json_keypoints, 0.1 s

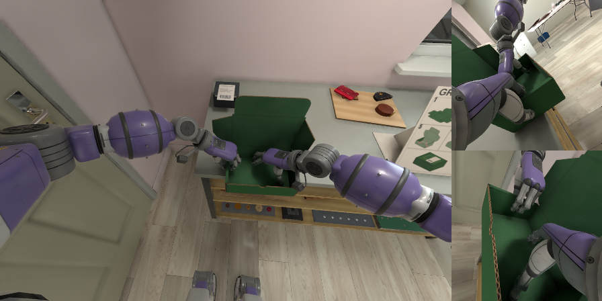R 427 -118 814, 3 3 -100, 62 78 4, 96, tips 15 -16 120, 24 105 124, 6 107 125, -10 41 66. L 420 26 842, 3 -14 -99, 0 99 -14, 6, tips 17 -34 124, 23 -55 124, 6 -55 123, -10 -44 56. Base. Head 5 55. Camera 114 7 1382, 57 5 -82, 9 -100 0
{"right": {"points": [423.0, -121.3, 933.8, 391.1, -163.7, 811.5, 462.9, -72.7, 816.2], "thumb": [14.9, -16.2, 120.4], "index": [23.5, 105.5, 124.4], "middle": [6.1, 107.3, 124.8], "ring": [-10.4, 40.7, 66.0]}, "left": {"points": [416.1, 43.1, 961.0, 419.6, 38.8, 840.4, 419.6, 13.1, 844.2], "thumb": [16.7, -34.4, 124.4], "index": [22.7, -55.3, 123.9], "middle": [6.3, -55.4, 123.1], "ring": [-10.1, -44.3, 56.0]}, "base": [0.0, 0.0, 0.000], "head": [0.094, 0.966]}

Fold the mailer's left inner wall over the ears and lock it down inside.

{"right": {"points": [423.5, -120.8, 924.5, 388.7, -165.0, 804.5, 458.3, -76.4, 804.6], "thumb": [15.3, -15.9, 120.8], "index": [23.5, 105.7, 124.3], "middle": [7.1, 97.6, 126.9], "ring": [-10.4, 40.7, 66.1]}, "left": {"points": [417.2, 44.7, 960.1, 416.9, 37.2, 839.9, 417.0, 17.4, 842.8], "thumb": [16.6, -34.9, 123.8], "index": [22.7, -55.4, 123.9], "middle": [6.3, -55.6, 123.0], "ring": [-10.4, -43.6, 55.9]}, "base": [0.0, -0.1, 0.000], "head": [0.091, 0.965]}
